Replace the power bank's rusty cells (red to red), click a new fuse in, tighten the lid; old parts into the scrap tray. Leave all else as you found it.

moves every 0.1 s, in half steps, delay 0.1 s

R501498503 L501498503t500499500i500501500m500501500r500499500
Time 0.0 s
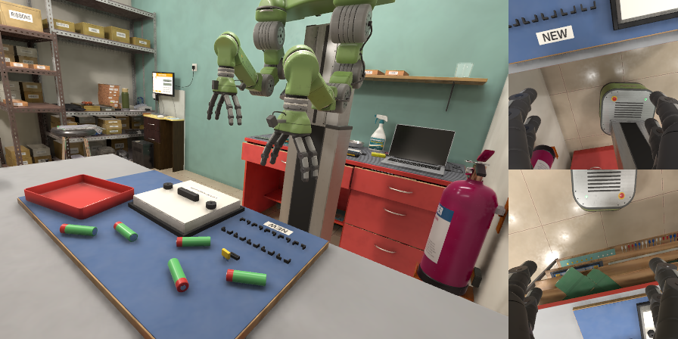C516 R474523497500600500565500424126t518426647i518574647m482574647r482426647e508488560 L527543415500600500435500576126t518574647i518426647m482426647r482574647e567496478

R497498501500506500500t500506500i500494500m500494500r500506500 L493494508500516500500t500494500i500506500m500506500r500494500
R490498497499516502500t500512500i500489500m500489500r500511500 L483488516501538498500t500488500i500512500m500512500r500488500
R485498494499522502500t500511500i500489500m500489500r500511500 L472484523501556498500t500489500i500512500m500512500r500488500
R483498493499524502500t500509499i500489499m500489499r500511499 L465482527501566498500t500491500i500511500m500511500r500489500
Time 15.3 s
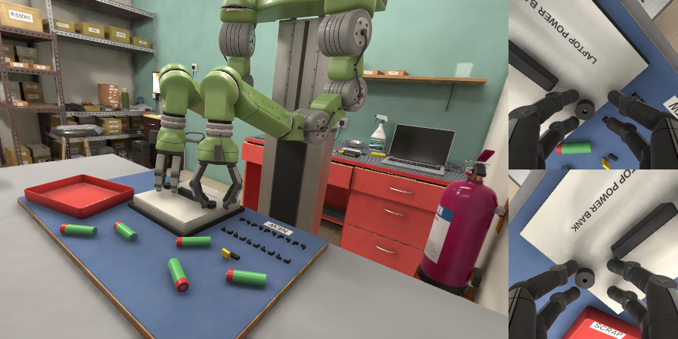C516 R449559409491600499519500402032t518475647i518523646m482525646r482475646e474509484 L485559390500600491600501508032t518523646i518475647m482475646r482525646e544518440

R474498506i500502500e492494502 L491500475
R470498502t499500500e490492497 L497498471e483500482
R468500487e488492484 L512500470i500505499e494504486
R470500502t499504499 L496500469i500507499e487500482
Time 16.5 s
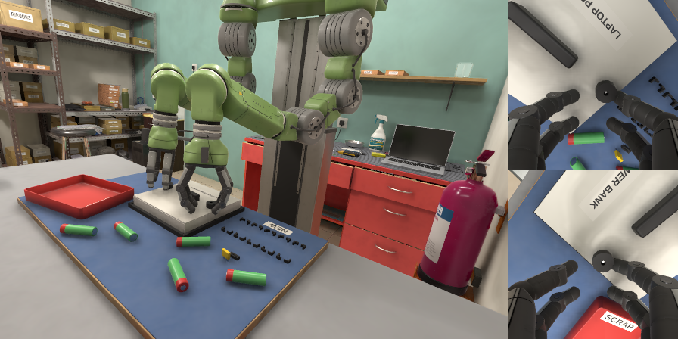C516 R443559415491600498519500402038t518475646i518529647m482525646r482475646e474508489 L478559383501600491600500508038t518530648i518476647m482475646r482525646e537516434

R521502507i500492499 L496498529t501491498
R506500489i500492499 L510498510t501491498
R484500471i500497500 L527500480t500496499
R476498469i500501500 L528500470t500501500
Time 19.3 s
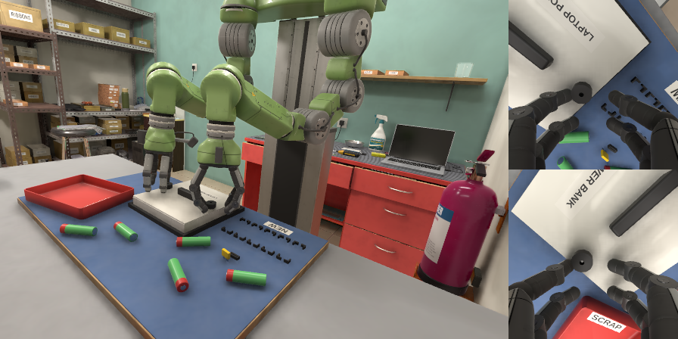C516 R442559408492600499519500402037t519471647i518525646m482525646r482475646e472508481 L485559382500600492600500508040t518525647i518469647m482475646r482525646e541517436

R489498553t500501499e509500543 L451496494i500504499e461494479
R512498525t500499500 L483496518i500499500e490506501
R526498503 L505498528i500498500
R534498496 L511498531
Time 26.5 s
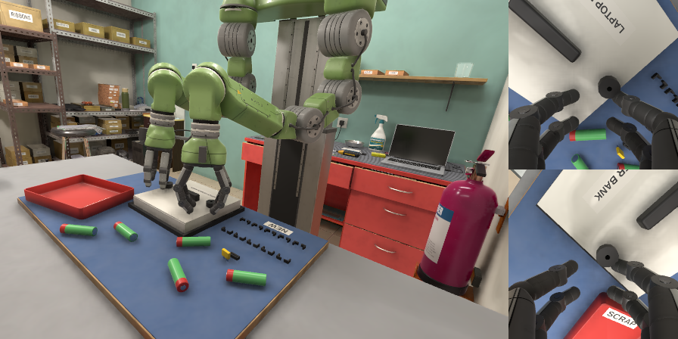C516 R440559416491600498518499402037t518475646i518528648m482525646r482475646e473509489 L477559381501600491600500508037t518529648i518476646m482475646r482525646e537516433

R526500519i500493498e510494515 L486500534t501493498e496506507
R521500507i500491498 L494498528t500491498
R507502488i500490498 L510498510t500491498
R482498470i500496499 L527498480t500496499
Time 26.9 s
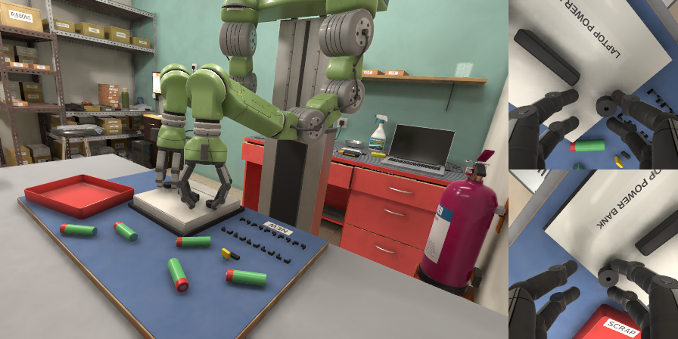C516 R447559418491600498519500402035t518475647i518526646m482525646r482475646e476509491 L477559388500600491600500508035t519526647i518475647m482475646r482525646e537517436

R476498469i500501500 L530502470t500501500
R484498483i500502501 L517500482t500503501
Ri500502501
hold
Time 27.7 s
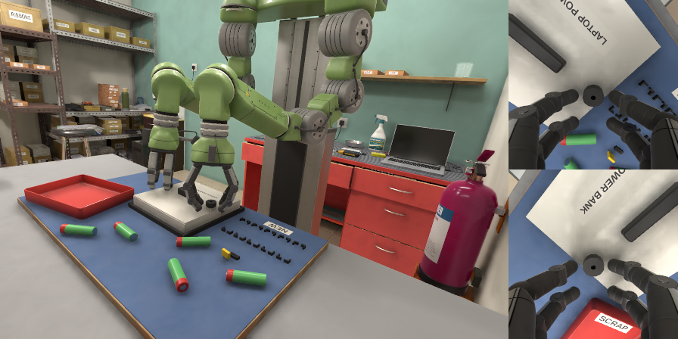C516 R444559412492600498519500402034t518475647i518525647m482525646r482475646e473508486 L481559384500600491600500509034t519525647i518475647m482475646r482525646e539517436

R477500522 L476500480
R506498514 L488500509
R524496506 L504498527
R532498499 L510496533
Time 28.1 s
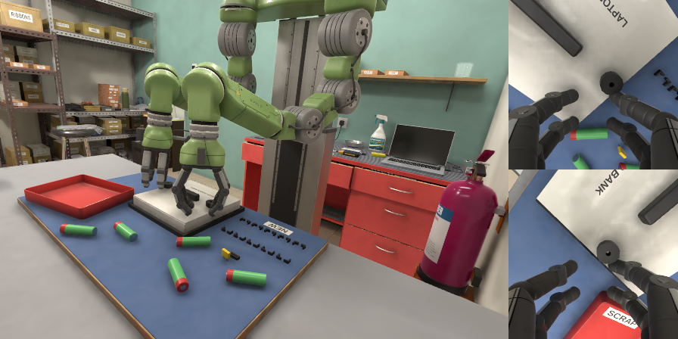C516 R439559416492600498519500402034t518475647i518525647m482525646r482475646e473508488 L477559379501600492600500509035t519526647i518475647m482475646r482525646e535516432

R535500510i500497499 L499498536t501497499
R531498514i500495499 L490498535t501494498
R531500480i500492498 L523498533
R531502442i500491498 L560498528t500492498
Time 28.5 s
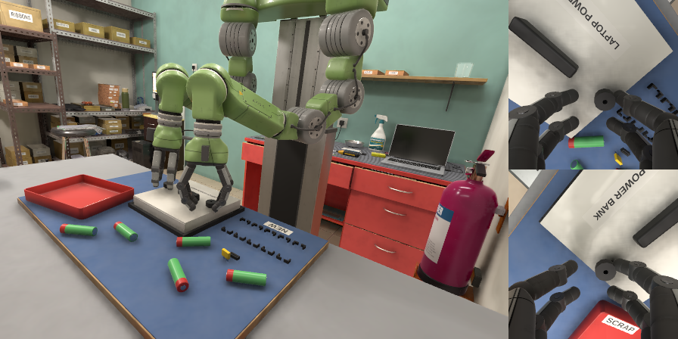C516 R446559417491600498518500402040t518475647i518531648m482525646r482475646e475509490 L478559386501600491600500508039t519530647i518475647m482475646r482525646e537516435

R512498448i500497499 L551502507t500498500
R491498479i500501500 L519500485t500501501
R478500504i500502501 L499500477
R470498509t500501500 L494498474i500502500
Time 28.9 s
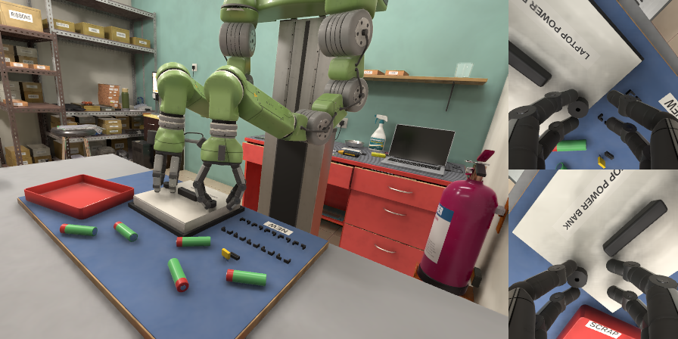C516 R449559408492600499519500402033t518474647i518523646m482525646r482475646e474508483 L485559388500600492600501508035t519524646i518473647m482475646r482525646e544517439

R468498496t500502500 L503500474i500506499
R470498484 L514500474i500508499
R474498488t499506499 L511502476i500510498
R485498503t499508498 L498502483i500511498
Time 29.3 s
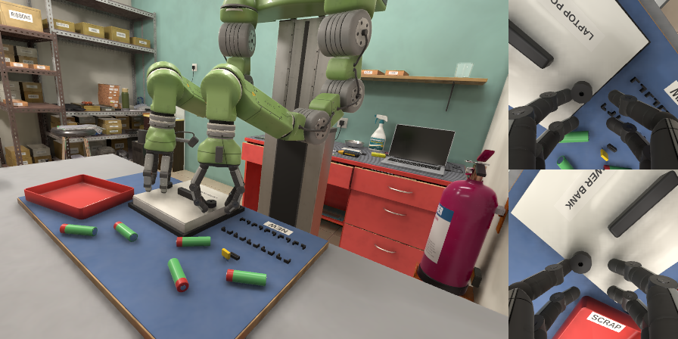C516 R442559408492600499519500402039t519470648i518525647m482525646r482475646e472507481 L485559382500600491600501509040t519525647i518469648m482475646r482525646e542517436

R507498524t500507498 L482498508i500508498
R526498537t500503499e517500536 L474496531i500502500e493500501
R523498528t500501500 L482498529i500497501e491504504
R509498512t500499501 L492498514
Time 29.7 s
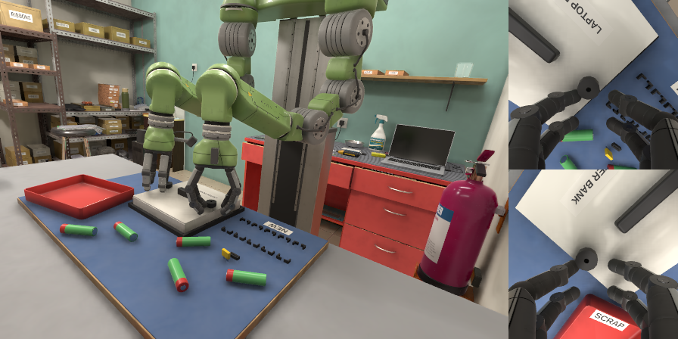C516 R443559411492600498519500402032t518477646i518525647m482525646r482475646e473508485 L482559383501600492600500509030t519525647i518478646m482475646r482525646e540517435

R502500501t500498501
hold
Li500499500
Rt500499500
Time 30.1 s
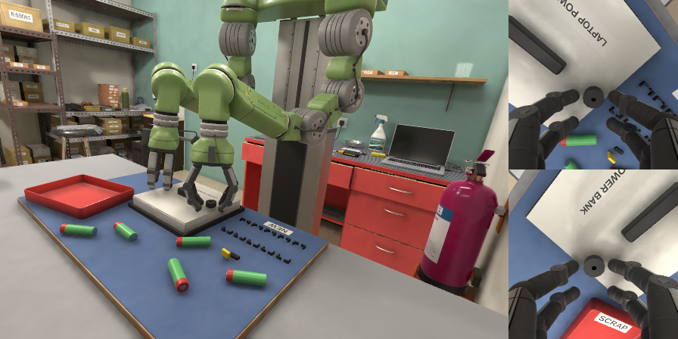C516 R444559412492600498519500402033t518476647i518525647m482525646r482475646e473508486 L481559384501600491600500509033t519525647i518476647m482475646r482525646e539517436

Rt500505500i500494500m500495500r500505500 Lt500494500i500506500m500505500r500495500
Ri500489500m500489500r500511500 L502498501t500489500i500511500m500511500r500489500
R500500500t500505500i500493500 Lt500497499i500505499m500504499r500496499
Rt500505500i500499500m500495500r500505500 L501500498t500492497i500513496m500513496r500487496
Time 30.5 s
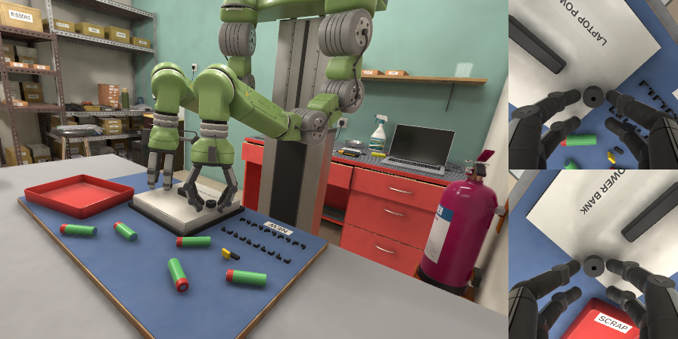C516 R444559412492600498519500402026t518479647i518521647m482521647r482479647e473508486 L481559384500600491600500509024t519520647i518480647m482479646r482521646e539517436

R500500500500492500500t500505500m500497500r500503500 L503500499500492500500t500486494i500520491m500519492r500481492
R501500498500476500500t500504498i500492497m500495498r500505498 L504498500500476500500t500483493i500524490m500522491r500478491
R502500496500466500500t500510496i500481493m500486494r500514494 L506498501500466500500m500515493r500485493
R503498495499462502500t500515492i500473488m500478489r500522489 L506496501500464500500t500483493i500524489m500511495r500489495
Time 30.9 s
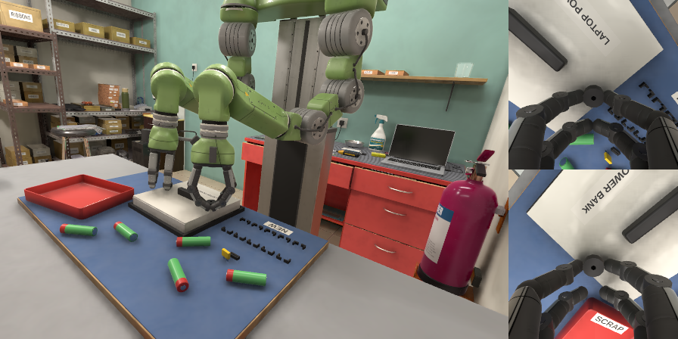C516 R444559412492600498523500403022t518482647i518520647m482515647r482485647e473507486 L481559384501600492599500513018t519517646i518483646m482493642r482507642e539516435

R504496497499462502500t500516493i500473488 L505494503500462500500i500524490
R504492497500462500500t500517493i500473488m500485493r500515493 L507494504498462499500
R504488497500466500500 L507490504498464499500
R504484497500470500500 L504486505500468500500
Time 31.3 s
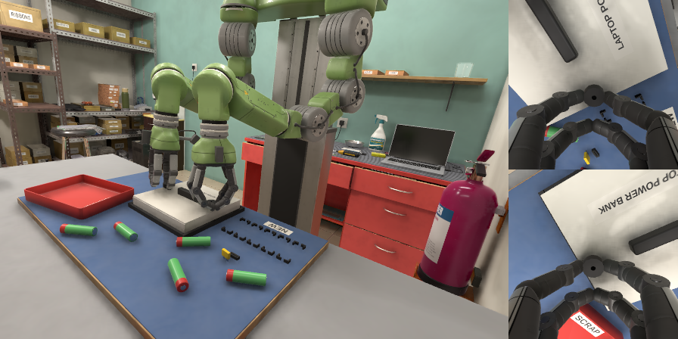C516 R444559410493600496552500415018t518483646i518518646m482505642r482495642e473507486 L483559384504600492591500542018t517518646i518483646m482494642r482505642e539515436

R503484499500478500500 L503488506500476500500t500485494i500520492m500508497r500492497
L503494504t500484494
Li500521491
Lm500509496r500491496
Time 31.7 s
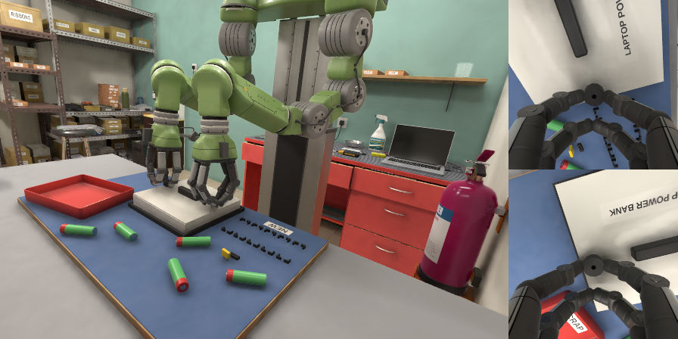C516 R445557410493600495565500424018t518484646i518518647m482505643r482495643e473506486 L483557384505600492582500557018t518517646i518483646m482494642r482506642e539512436

Lt500484493i500522490m500510495r500490495
R501498503500498500500 Lt500483493i500523490
R501502503 Lm500511495r500489495
R501506503 Li499524489m500511494r500489494
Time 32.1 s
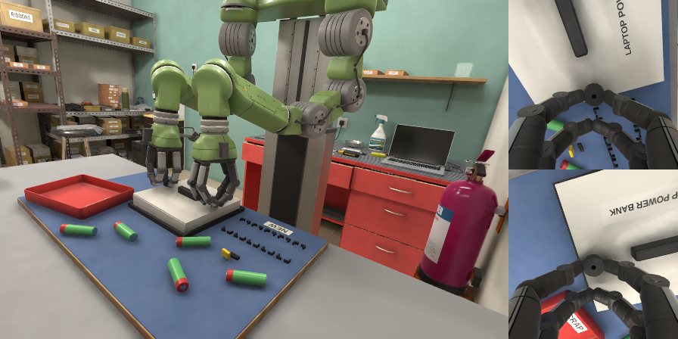C516 R445557410493600495565500424018t518484646i518518647m482505643r482495643e473506486 L484557384505600493582500557018t519517646i518483646m482494642r482506642e539512435

R499508502
R499504502
hold
hold
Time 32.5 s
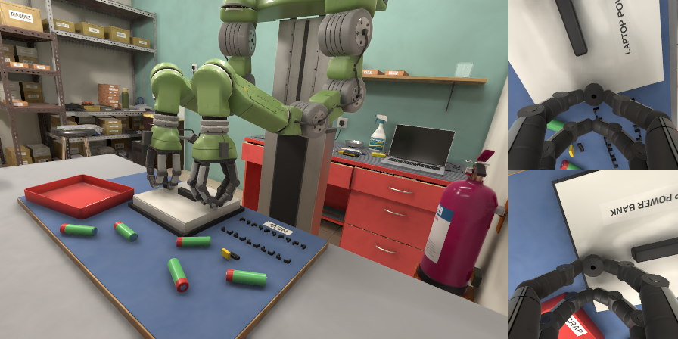C516 R445559410493600494566500425018t518483646i518517647m482505643r482495643e473507486 L483557384505600492582500557018t519517646i518483646m482494642r482505642e539512435

Rt500508497i500486495m500493497r500507497
Rt500501500i500499500m500499500r500501500
Rt500499500i500501500m500501500r500499500
Rt500499500i500501500m500501500r500499500
Rt500498499i500502499m500502499r500498499
Rt500497500i500502500m500502500r500498500
Rt500492500i500507500m500513502r500487502
Rt500494500i500506500m500514503r500486503
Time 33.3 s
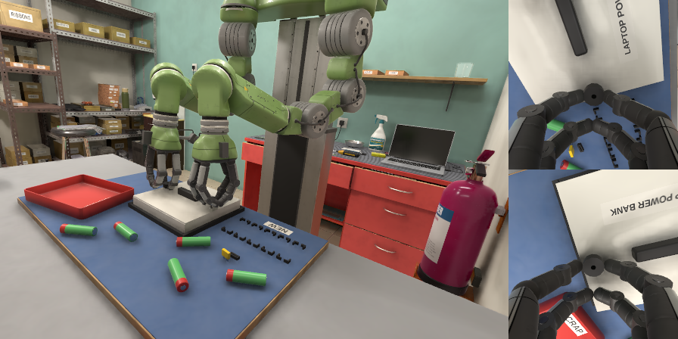C516 R445559410493600495566500425025t518480646i518521647m482508643r482492643e473507486 L483557384505600493582500557018t519517646i518483646m482494642r482505642e539512435

Rt500497500i500503499m500513502r500487502
Rm500508501r500492501
Ri500499500
Rm500503501r500497501
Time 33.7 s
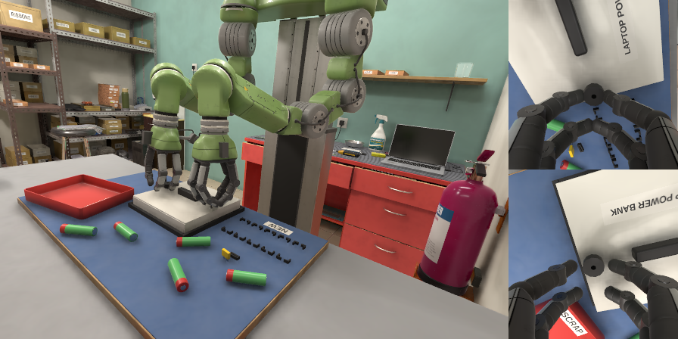C516 R445559410493600495566500425035t518475646i518525646m482521646r482479646e473507486 L483557384505600492582500557018t519517646i518483646m482494642r482505642e539512435

R494498506500516500500
R483498516500544500500
R472498523498564499500
R468498526500570500500
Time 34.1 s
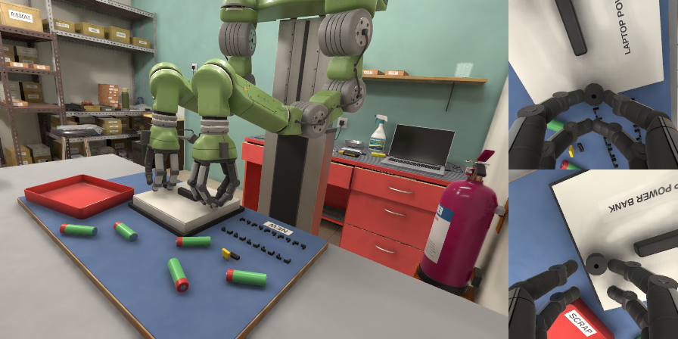C516 R443559411493600496554500416034t518475646i518525647m482525647r482475647e473507486 L483557384505600493582500557018t519517646i518483646m482494642r482505642e539512435

R479500523500554500500e495500504
R502498517499526502500i500497499
R520498509
R530500500
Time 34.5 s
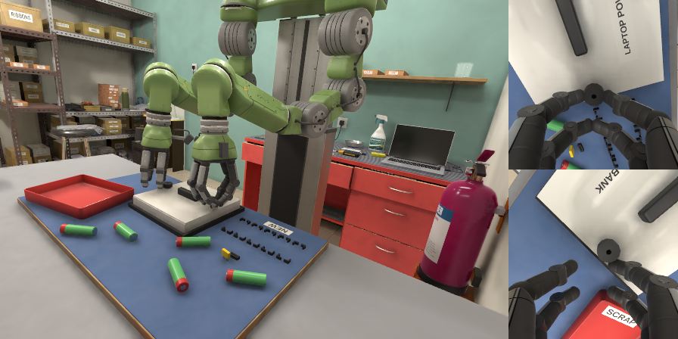C516 R438559415492600498520500402034t518475646i518525647m482525647r482475647e473508488 L483557384505600493582500557018t519517646i518483646m482494642r482505642e539512436

R533500502
R531500514
R530500498i500493499
R535500455i500490499
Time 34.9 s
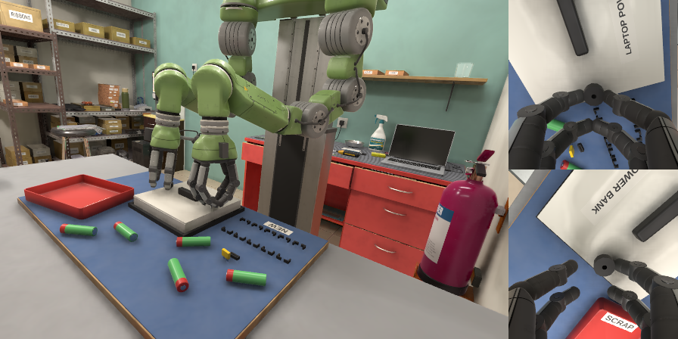C516 R445559416491600498518500402041t518475646i518532647m482525647r482475647e475509490 L484557384505600493582500557018t519517646i518483646m482494642r482505642e539512436

R524498443i500494499 L499498502
R500498466i500499500
R482500495i500501500
R473498508
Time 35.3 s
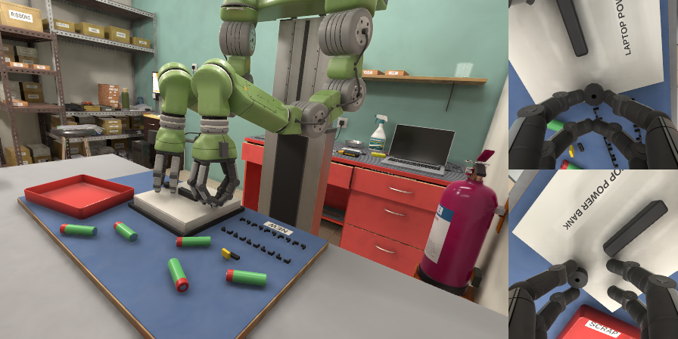C516 R449559408491600499519500402033t519474647i518523646m482525647r482475647e474508483 L483557384505600492582500557018t519517646i518483646m482494642r482505642e539512435

R469498504
R470500488t499505499i500501500
R470500502t499507499
R466498545500500500500t500509499
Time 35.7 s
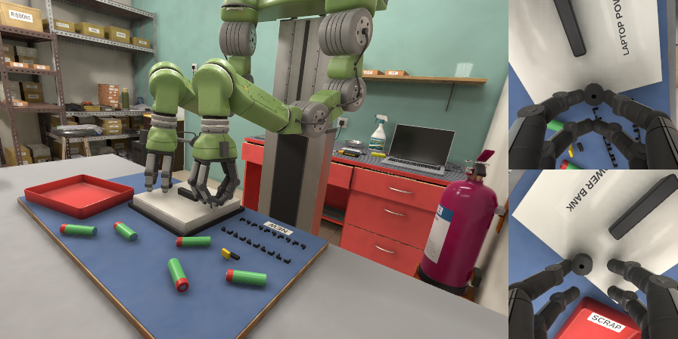C516 R443559408491600498519500402039t518469647i518524646m482525647r482475647e472507481 L483556385505600492582500557018t519517646i518483646m482494642r482505642e539512435

R480498562t500504499
R504496539t500499500
R521498511
R529500497
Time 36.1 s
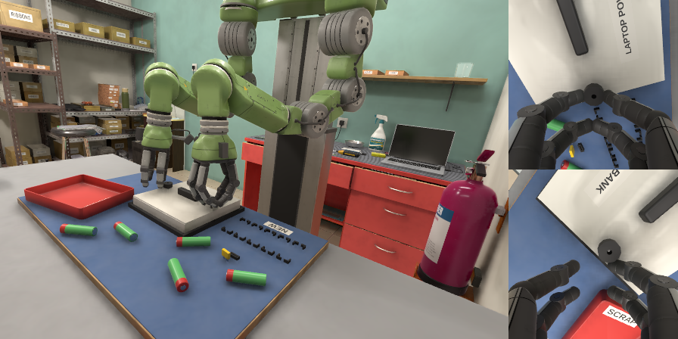C516 R439559416491600498519500402033t518477646i518526647m482525647r482475647e473509488 L483557384505600493582500557018t519517646i518483646m482494642r482505642e539512435

R532502499
R529500513i500493499
R530500498i500492499e506494501 Le498502499
R534500457i500490499e500490462
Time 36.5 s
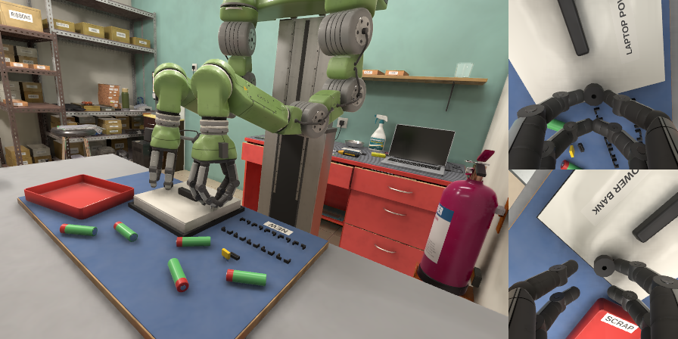C516 R445559416491600498519500402040t518475646i518531647m482525647r482475647e475509490 L483557384505600493582500557018t519517646i518483646m482494642r482505642e539512435

R524498443i500493499e494490447
R500500466i500499500e493496467
R481500492i500502500e491498491
R471498507e492500502
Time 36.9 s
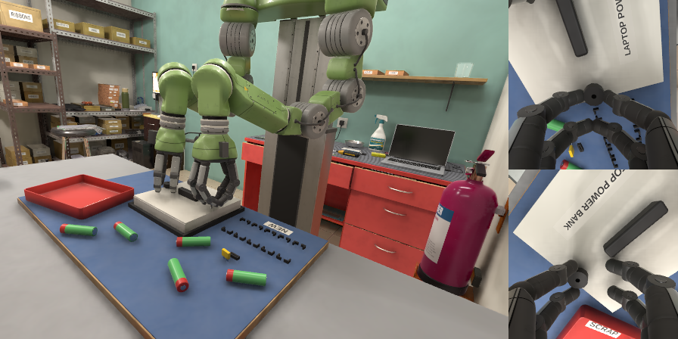C516 R449559408491600499519501402032t518474647i518522646m482525647r482475647e474507482 L483557384505600492582500557018t519517646i518483646m482494642r482505642e539513435

R466498504e490498497
R463498489e488494484
R458498484t498502500
R464498494t498508499
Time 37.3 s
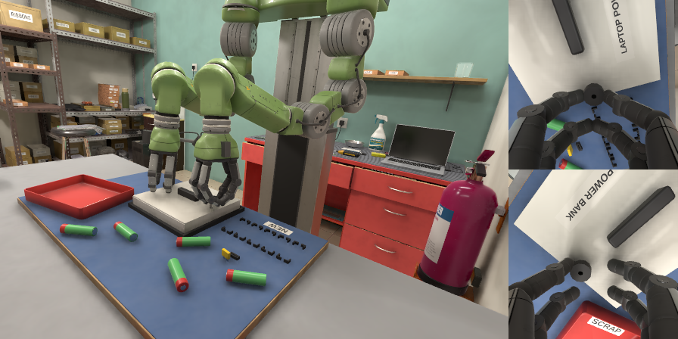C516 R445559408492600499518501402040t520468648i518525647m482525647r482475647e472507481 L484556385505600492582500557018t519517646i518483646m482494642r482505642e539513435

R487500511t498510498
R520498531t499505499
R531496535t500500499
R521496520t501498500
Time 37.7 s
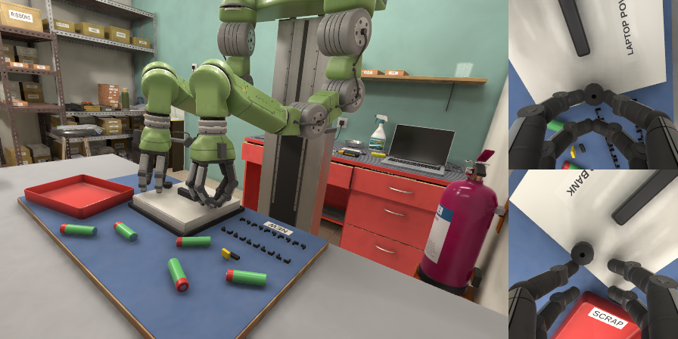C516 R440559408492600499519500402032t518476646i518525647m482525647r482475647e472507483 L483557384506600493582499557018t519517646i518483646m482494642r482505642e539513435

hold
hold
hold
hold
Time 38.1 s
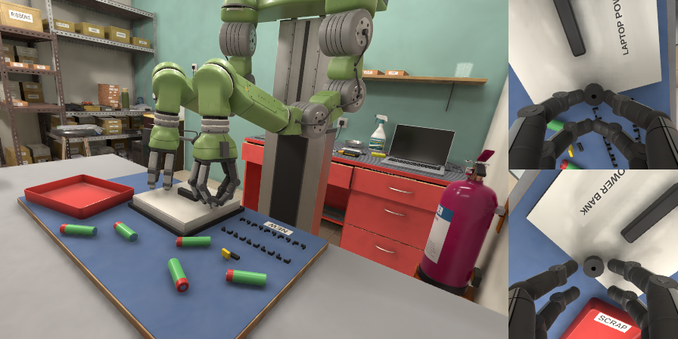C516 R444559412491600498519500402033t518475646i518525647m482525647r482475647e473508485 L484557385505600492582500557018t519517646i518483646m482494642r482505642e539513435

R501498503t500502500i500497500m500497500r500503500
R501498503t500507500i500492500m500491500r500509500
Rt500504500i500498499m500498499r500502499
R500500500500498500500t500505499i500492498m500491498r500509498
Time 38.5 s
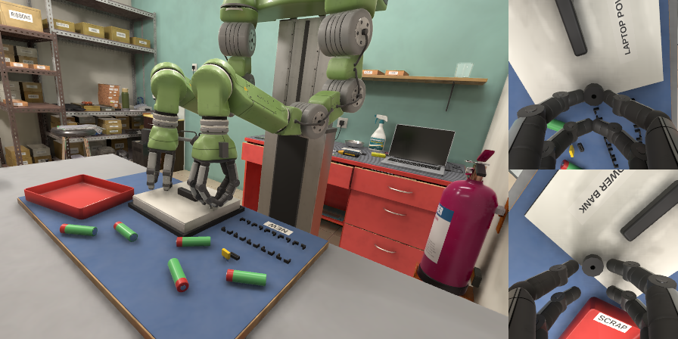C516 R444559412491600499519500402029t518477646i518522647m482522647r482478647e473508485 L483557384505600492582500557018t519517646i518483646m482494642r482505642e539513435

R501500498500484500500t500510496i500484494m500484494r500516494
R502498496500470500500t500516494i500475490m500475490r500525490
R502498496500464500500t500516494
R504496497500462500500t500517494i500477491m500488495r500512495
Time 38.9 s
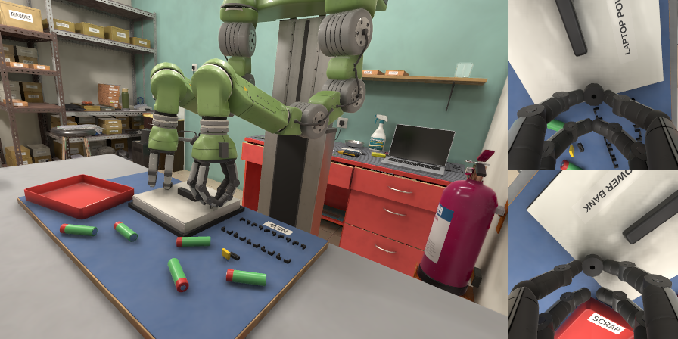C516 R444559411492600498530500405020t519482645i518517645m482507642r482493642e473507485 L483557384505600493582500557018t519517646i518483646m482494642r482505642e539513435

R504494497500462500500
R504492497498464499500i500476490
R504488497498468499500
R503484499500472500500
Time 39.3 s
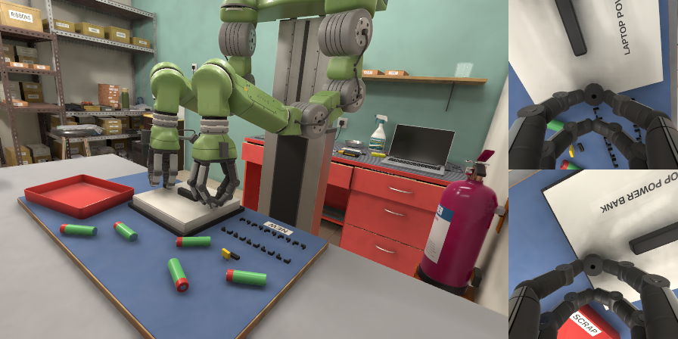C516 R444559410493600495555500416018t519483646i518517646m482506642r482494642e473507486 L483557384505600493582500557018t519517646i518483646m482494642r482505642e539513435

R503486499500482500500
hold
R501500503
hold
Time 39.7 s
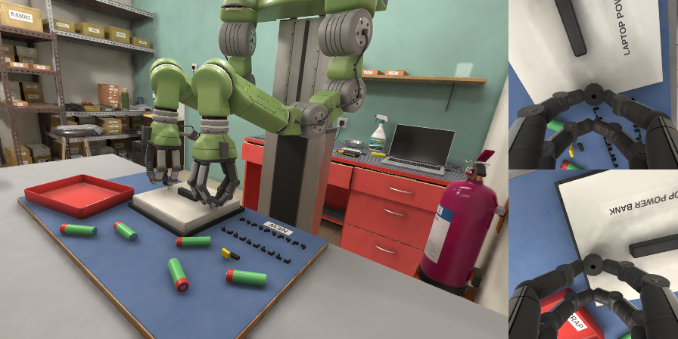C516 R445557410494600494566500425017t519484646i518517646m482506642r482494642e473506486 L483557384505600492582500557018t519517646i518483646m482494642r482505642e539513435

hold
hold
R494496511500528500500 L518496509500494500500
R490492519500554500500 L533492518500490500500
R488494523500560500500e499498506 L545492522500488500500e517500511
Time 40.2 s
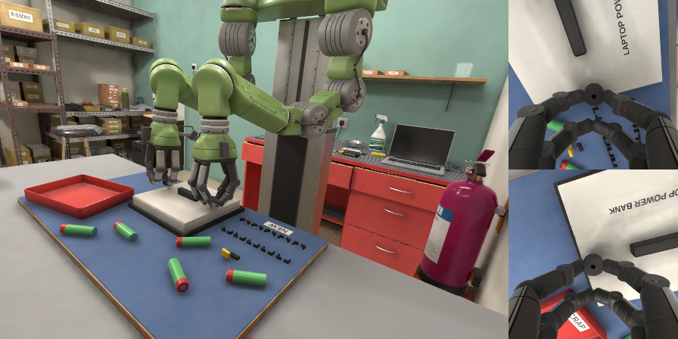C516 R444557410493600495560500420017t519484646i518517646m482506642r482494642e473506486 L485557385506600493581500558018t519517646i518483646m482494642r482505642e540513436

R487496520500558500500e499498502 L551496523500486500500e539504525
R486498522502560501500 L556500526499484502500
R486500522502564501500 L560500528500482500500
R486500522500564500500 L559502530501482498500
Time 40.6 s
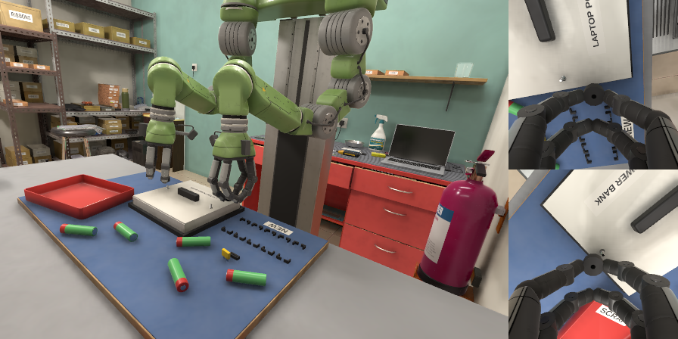C516 R441556415492600499518500402017t519484646i518517646m482506642r482494642e473506487 L495556390505600493575501566018t519517646i518483646m482494642r482505642e549513442

R483502523499562502500 L556506528501484498500
R484504521499556502500 L545516522500488500500
R488510518500550500500 L533526515500492500500
R489524517500548500500 L522532510501494498500
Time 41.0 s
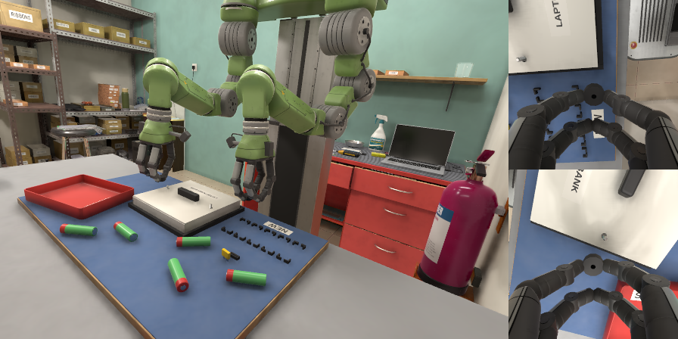C516 R437557420491600502473500404017t519484646i518517646m482506642r482494642e472508488 L507557395506600494567501574018t519517646i518483646m482494642r482505642e558514450

R489538517500546500500t500514494i501475488 L512532507
R493542510500530500500 L507532504500498500500
R498538504500512500500 L504528502
R501526503i501476489 L502518501
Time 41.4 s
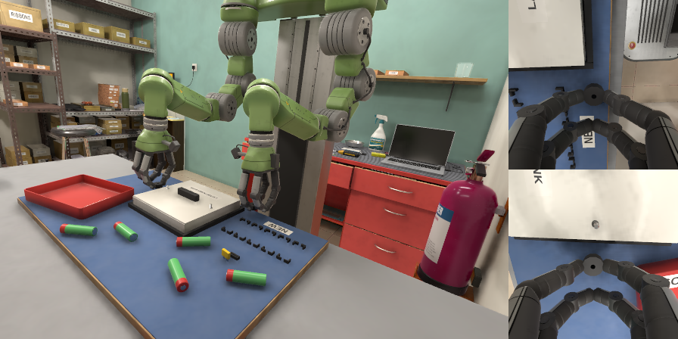C516 R435564422493600505445500417017t519483646i518517646m482506642r482494642e471513489 L510564397507600494564500576018t519517646i518483646m482494642r482505642e561517452

R503512504 L501508503
R504504502 L501502503
R502500501
hold
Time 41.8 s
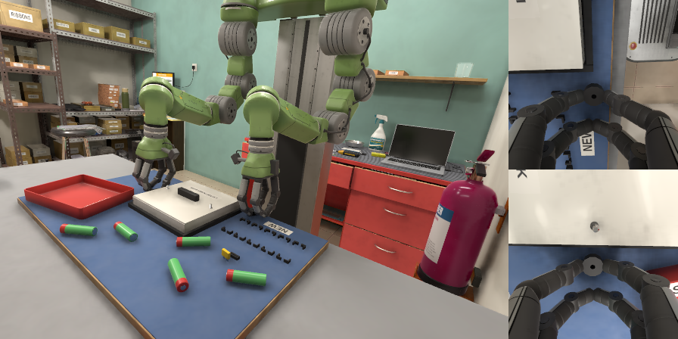C516 R435567423493600505444500417017t519483646i518517646m482506642r482494642e472514489 L510567397507600494564500577018t519517646i518483646m482494642r482505642e561518452

hold
Rt500507497i501487495m500494497r500506497 Lt500491497i499512496m500506498r500494498
Rt500501500i500499500m500499500r500501500 Lt500501500i500501500m500501500r500499500
Rt500499500i500501500m500501500r500499500 Li500499500m500499500r500501500
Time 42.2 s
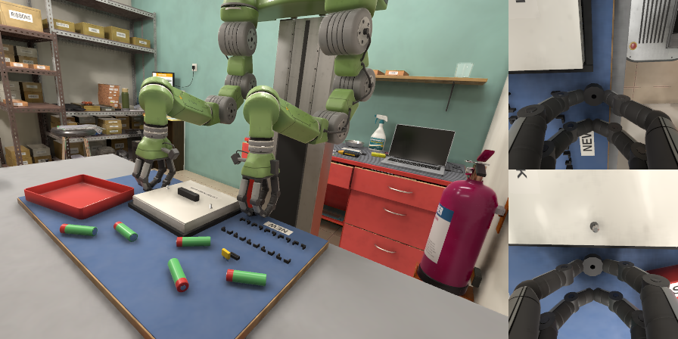C516 R435567422493600505444500417017t519483646i518517646m482506642r482494642e472514489 L510567397507600494564500577018t519517646i518483646m482494642r482505642e561518452

Rt500499500i500502500m500502500r500498500 Lt500501500i500499500m500499500r500501500
Rt500498500i500502500m500502500r500498500 Lt500501500i500498500m500498500r500502500
Rt500498500i500502500m500503500r500497500 Lt500502500i500498500m500497500r500503500
Rt500493500i500506500m500511502r500489502 Lt500506500i500494500m500490502r500511502
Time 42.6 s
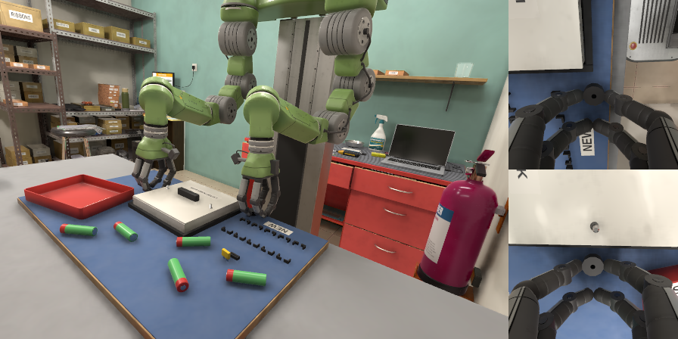C516 R435567422493600505444500417022t519481646i518519646m482508642r482492642e472514489 L510567397507600494564500577022t519519647i518481647m482492643r482507643e561518452

Rt500495500i500507500m500513503r500487503 Li500495500m500488503r500513503
Ri500508500m500513503r500487503 Lt500503500i500497500m500488503r500512503
Ri500505500 Lm500492502r500508502
R501496503i500501500m500505501r500495501 L501496503m500495501
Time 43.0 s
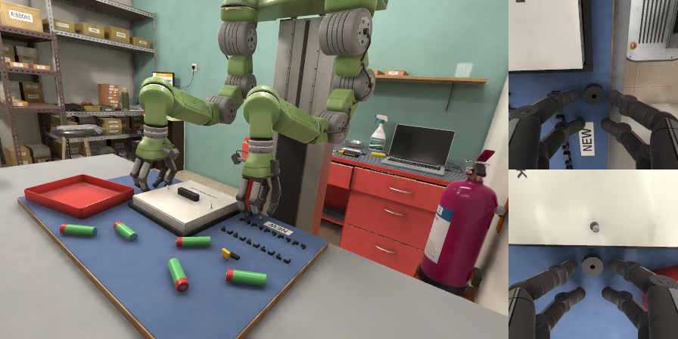C516 R435567422493600505444500417034t519475646i518525646m482520645r482480645e472514489 L510567397507600494564500577033t519525647i518476647m482481645r482519645e561518452

R501490503m500503501r500497501 L501490503
R502480501i500498501 L500480500
R500468500 L500468500
R495456502500498500500e497494496 L496456503500510500500r500501500e492490493
